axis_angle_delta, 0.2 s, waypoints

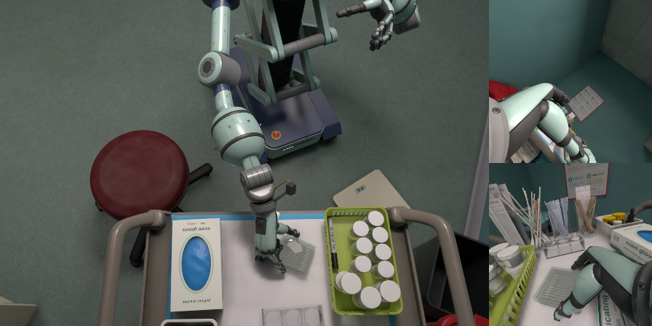R 843 -369 825, 46 46 -76, 70 -71 -1, 57, tips 15 -2 126, 15 96 126, 6 43 73, -10 40 65. L 443 -36 1087, 20 -98 5, -96 -21 -20, 96, tips 15 12 123, 21 -106 124, 4 -106 125, -13 -107 122. Camera 936 -530 1776, -35 14 -93, 37 93 0

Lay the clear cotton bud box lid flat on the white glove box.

right position: 0.1 0.1 -0.3; rotation: -0.28 -0.46 -0.85 0.2; gripper: 5.8; thumb: 0.0 -0.4 -0.1; index: 0.0 0.3 -0.1; middle: 0.0 0.0 0.1; ring: 0.0 0.0 0.1
left position: 0.0 0.0 0.0; rotation: 0.01 -0.81 0.58 0.1
